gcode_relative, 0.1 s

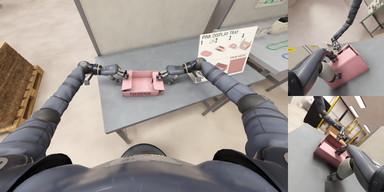R 558 -145 54, 1 48 -88, -2 88 48, 80, tips 15 -1 125, 24 94 126, 6 95 125, -10 41 66, -21 39 59. L 558 122 75, 4 -60 -80, 2 80 -60, 42, tips 15 -21 124, 23 -77 125, 6 -77 125, -10 -40 65, -21 -39 58. Base. Camera 116 -1 554, 55 -1 -84, -2 -100 0

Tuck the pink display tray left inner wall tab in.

T1 G91 G1 X0.0 Y0.0 Z0.0 A0.0 B0.0 C0.0 S65.3
T2 G91 G1 X0.3 Y-2.5 Z-2.1 A2.3 B-1.4 C0.4 S13.2
T2 M100 (thumb) -0.8 3.8 1.7
T2 M100 (index) 0.0 -1.2 -0.2
T2 M100 (ring) 0.0 0.0 -1.7
T2 M100 (little) -0.1 -1.0 -1.3
M100 (base) 0.0 0.0 0.1
